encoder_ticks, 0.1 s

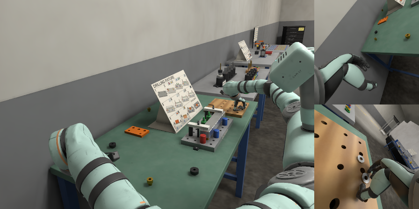R joints 71 90 -80 50 108 -103 140, 409 -744 17, 0 -1 -100, -61 -79 1, 22, tips 13 15 90, 14 64 91, 5 37 63. L joints 76 90 -44 85 130 -83 10, 571 397 193, 0 0 -100, -86 50 0, 40, tips 13 -13 105, 20 -66 105, 6 -66 105. Torso joints 175. Base. Camera 149 703 589, 49 -80 -34, -86 -51 -4
2854,3067,1134,2614,3278,874,3645,22,13,15,90,14,64,91,5,37,63,2918,3072,1547,3013,3530,1099,2161,40,13,-13,105,20,-66,105,6,-66,105,175,0,0,2048

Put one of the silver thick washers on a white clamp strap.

2852,3066,1135,2612,3280,876,3643,17,13,19,91,14,59,91,5,37,63,2919,3071,1547,3012,3529,1098,2162,40,13,-12,105,20,-66,105,6,-66,105,175,0,0,2048
